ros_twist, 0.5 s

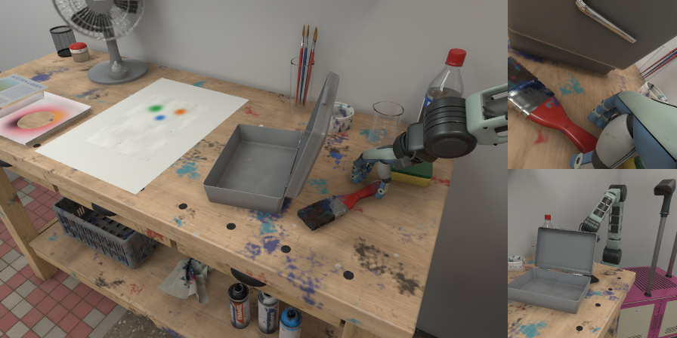R 643 282 23, -4 11 -99, 95 32 0, 48, tips 13 9 105, 18 69 105, 3 69 105, -10 70 102, -23 72 92. Camera 121 672 547, 76 -20 -62, -27 -96 -1

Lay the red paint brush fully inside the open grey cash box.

twist: {linear: {x: 0.000, y: 0.000, z: -0.012}, angular: {x: 0.00, y: 0.00, z: 0.00}}
gripper: {position: 0.041}
thumb: {thumb_x: 0.000, thumb_y: 0.011, thumb_z: 0.000}
index: {index_x: 0.000, index_y: -0.007, index_z: 0.000}
middle: {middle_x: 0.000, middle_y: -0.008, middle_z: 0.000}
ring: {ring_x: 0.000, ring_y: -0.008, ring_z: 0.000}
little: {little_x: 0.000, little_y: -0.008, little_z: 0.000}
